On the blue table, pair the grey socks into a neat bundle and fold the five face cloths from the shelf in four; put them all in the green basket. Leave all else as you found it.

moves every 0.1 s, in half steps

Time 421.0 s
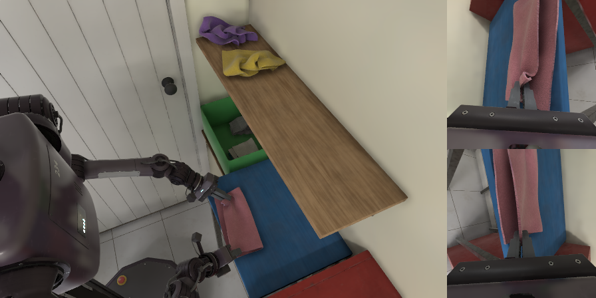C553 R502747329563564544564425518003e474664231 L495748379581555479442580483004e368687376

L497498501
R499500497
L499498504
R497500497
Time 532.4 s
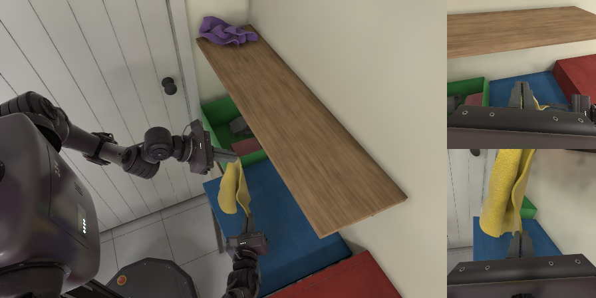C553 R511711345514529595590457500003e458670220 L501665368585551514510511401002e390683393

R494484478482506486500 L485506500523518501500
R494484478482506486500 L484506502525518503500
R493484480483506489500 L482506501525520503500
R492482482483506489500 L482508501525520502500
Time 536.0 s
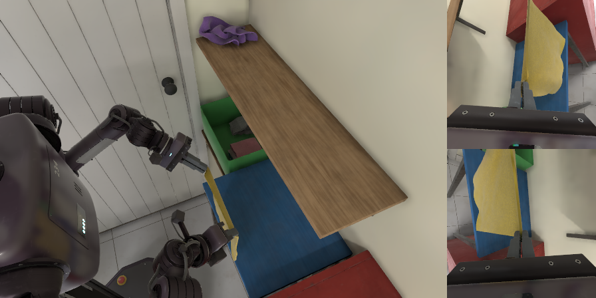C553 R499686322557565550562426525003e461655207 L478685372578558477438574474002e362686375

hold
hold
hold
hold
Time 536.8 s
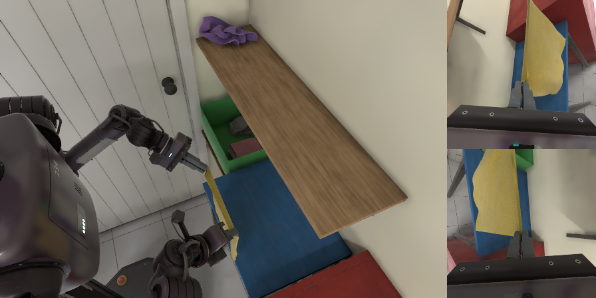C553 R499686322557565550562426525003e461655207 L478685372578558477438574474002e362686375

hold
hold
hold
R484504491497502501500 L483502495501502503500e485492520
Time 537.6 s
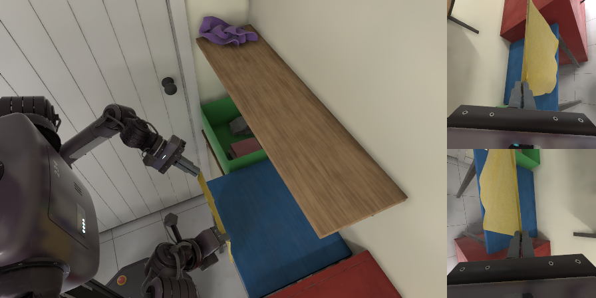C553 R493688320553569549567430526003e459656207 L471687370575562476434570473002e356682381

R473514493494498509500e432574529 L471514491498500510500e477482530
R472524484494500510500e413582534 L470520490496500511500e481484525
R468534478492504514500e440552526 L466530488494502515500e484484528
R472542484492502514500e474514505 L471540491494502515500e480478533
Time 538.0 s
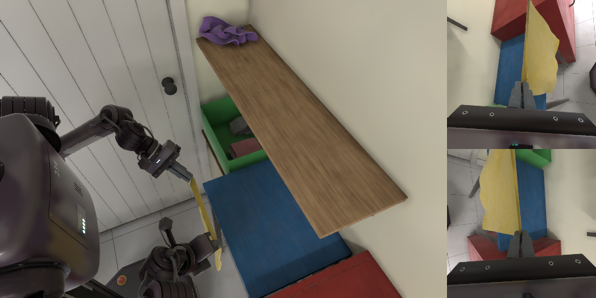C553 R486693317547575546572437528003e445669211 L465692368569567473428563472002e351678386

R480552490495500513500e489490485 L481552494497500514500e480482518
R486562492495500513500 L484560496497500512500e483494493
R486568492496500511500 L484566496497500512500
R488568493496500511500 L486566497496498511500
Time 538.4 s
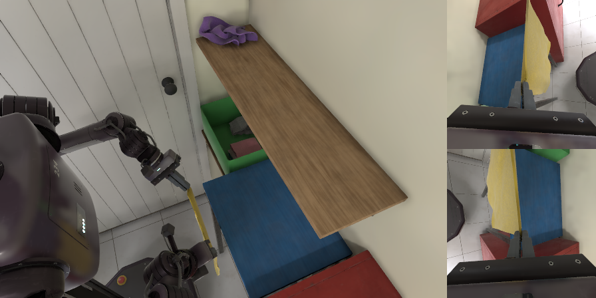C553 R483706316540581543578446531003e443666208 L462705367562573471422555470002e347676386

R490566492496500511500 L488566497496498511500
R495558496496500509500 L496558500498500510500
R501550498495500507500 L501550503499500508500
R514542503 L514542508
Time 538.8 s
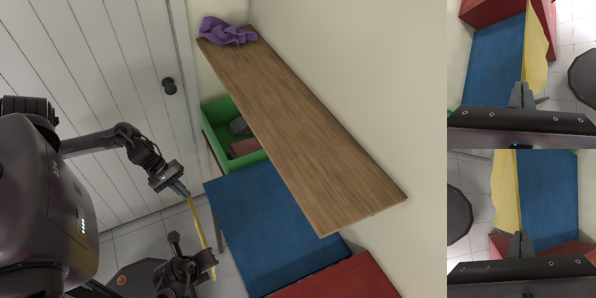C553 R482719315533585540582452533003e443666208 L461718366557576469418548468002e347677385

R530536510 L527536513499500502500
R543534515 L542532519
R555530520 L555530524e558526506
R560528522 L559526526
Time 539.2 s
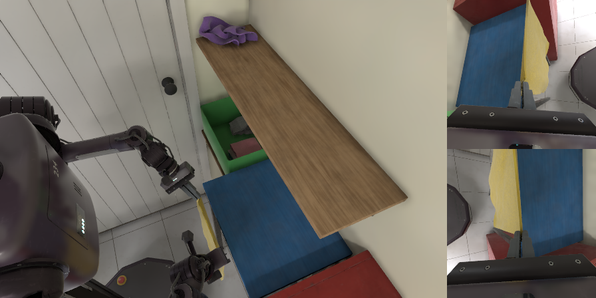C553 R490727318533585540582453533003e445671213 L470725370556576468418547468002e356681386

R563524521 L559524526
R559524519 L558524523
R555522520501502498500 L554522522
R553522517 L549522522503500499500
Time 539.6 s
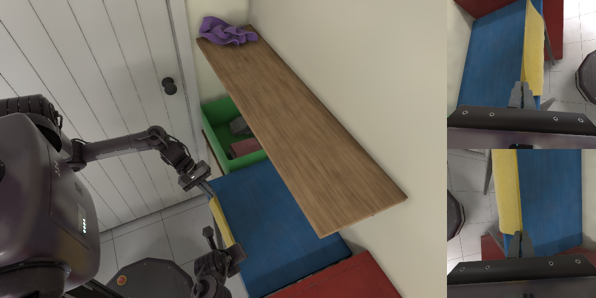C553 R503733323533585540582453532003e450675221 L482731375556576468418547468002e368684388

R553520517501500496500 L549520522503498497500
R553520519 L551520523
R553520517 L551520523
R555518518500502496500 L552518521501500498500e556502501
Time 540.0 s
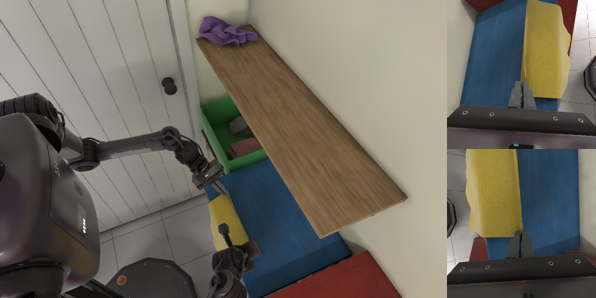C553 R514738328534585541581452532003e454677229 L494736379557576469419549468002e378685390

R557518519 L553518523501500496500
R555516518500500496500 L553516523504500495500
R555514518502500494500 L554516522504500495500
R558514517503500493500 L554514522502498494500
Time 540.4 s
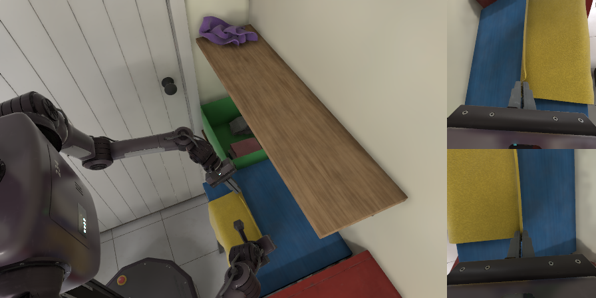C553 R526742332536583542580449532003e460677236 L505741384559574470420551469002e389684391

R558514517502500490500 L553514523503498493500
R553512517502502490500 L549512522506500491500
R550508514501502492500 L546508520505500493500
R541504510503500493500 L536506517504500495500
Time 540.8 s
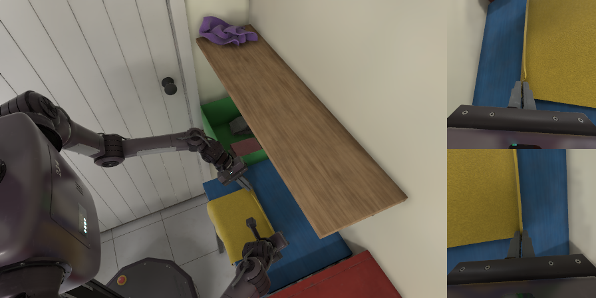C553 R537745337540581543578445531003e464677243 L516744388563572471423556470002e399682392

R530502506 L526504510502500494500
R519500501500502496500 L513500505
hold
hold
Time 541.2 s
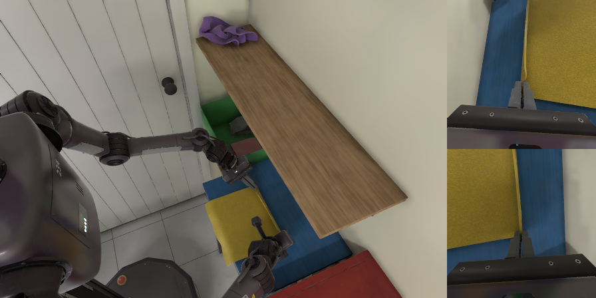C553 R541746338542579544576443530003e466676246 L520745390565571471424558470002e402681392

hold
hold
hold
hold
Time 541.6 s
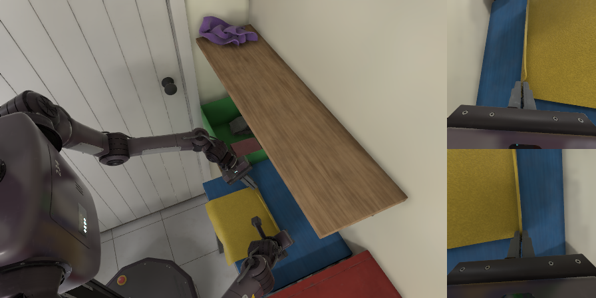C553 R541746338542579544576443530003e466676246 L520745390565571471424558470002e402681392

hold
hold
R513490499 L504492501502498501500
R521484502501500498500 L507486503
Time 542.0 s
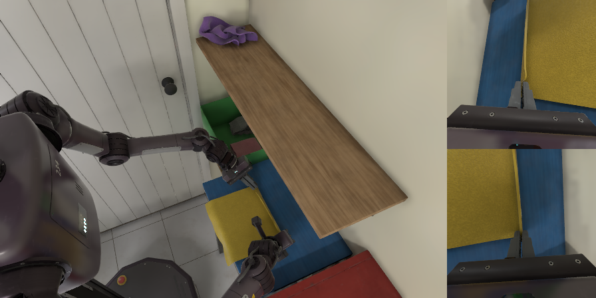C553 R542746339542579544576443530003e466676246 L520744390565571472424557470002e402681392

R507470499 L499474502
R485460490 L486462497
R466452482 L473454491
R456454480 L463452490e467510496
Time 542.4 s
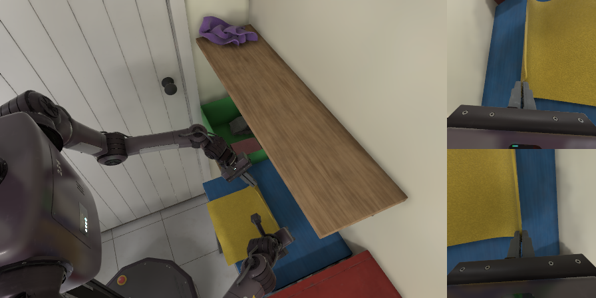C553 R539739338542579544576443530003e465676242 L518738389565571472424557470002e399682393

R456456480500500496500 L460454488501500498500
R458460481 L460460486501500496500
R455464482502500494500 L458464485502500494500
R454470481502500494500 L452470485504500495500
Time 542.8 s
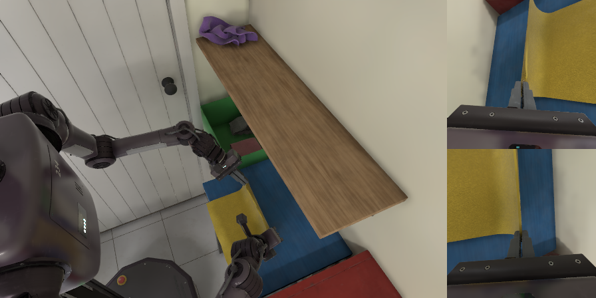C553 R529730334544578545575440530003e460676233 L510729386566570473425559470002e388684391

R450480480502500494500 L448478484504500495500
R450490480501500492500 L449490482502500494500
R450504480501500492500 L448504484503500493500
R452516481503502493500 L448514484503500493500e440500478
